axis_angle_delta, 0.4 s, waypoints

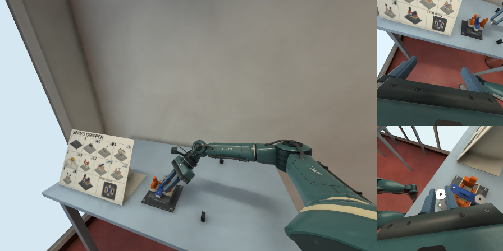R 492 -147 929, 5 75 -65, 100 -7 0, 23. L 439 270 981, 51 -52 -69, -71 -71 0, 110. Base. Camera 111 -44 1360, 81 -44 -39, -48 -88 0

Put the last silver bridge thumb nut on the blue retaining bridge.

right position: 3.8 2.1 -1.4; rotation: -0.01 -0.04 1.00 3.9; gripper: 0.0
left position: 0.0 0.0 0.0; rotation: -0.73 -0.40 -0.55 0.1
base: 0.0 0.0 0.0
